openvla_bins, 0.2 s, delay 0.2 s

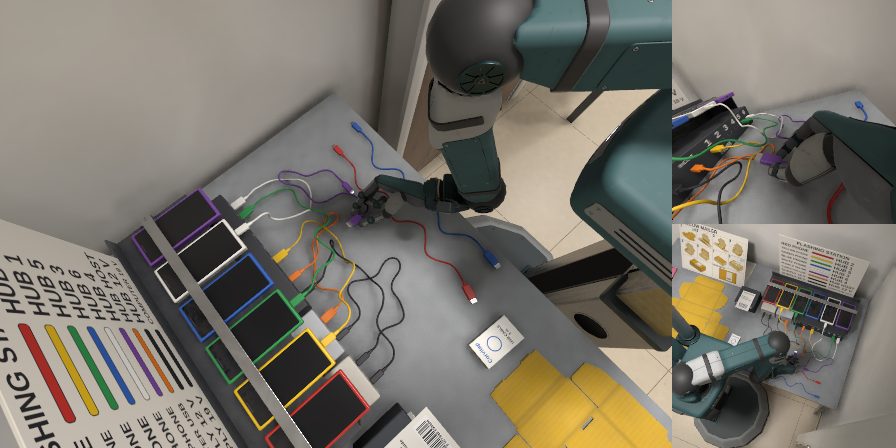R 51 -16 724, -70 63 33, -57 -77 28, 3, tips 16 34 125, 16 60 126, 7 45 62. Base. Camera 719, -5 -31 -95

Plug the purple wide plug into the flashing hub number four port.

127 125 124 128 128 129 0 128 128 128 128 128 128 128 128 128 128 128 128
